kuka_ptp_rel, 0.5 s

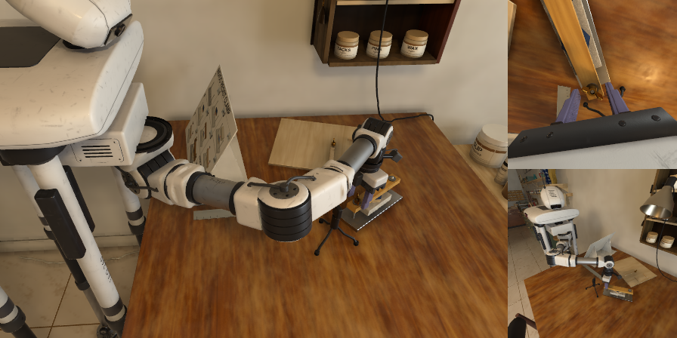R joints 41 101 -93 94 -78 86 23, 778 56 892, 0 1 -100, 48 -88 -1, 47. Torso joints 584. Base. Camera 444 -659 1616, 4 76 -65, 100 -5 0

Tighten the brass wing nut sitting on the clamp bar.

PTP_REL {A1 -0.10, A2 -1.02, A3 0.96, A4 -0.27, A5 -0.87, A6 1.37, A7 -24.04}
GRIP(6.7)
